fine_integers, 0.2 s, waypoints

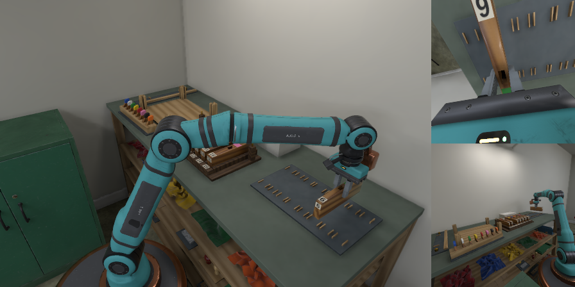R 725 -444 984, 0 0 -100, -6 100 0, 24. Base. Camera -12 -847 1610, 45 73 -51, 85 -53 -1
72485,-44403,98442,-911,31375,14,2383,0,0,0

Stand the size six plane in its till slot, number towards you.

71370,-38270,100272,-930,31366,17,0,-18,20,-3
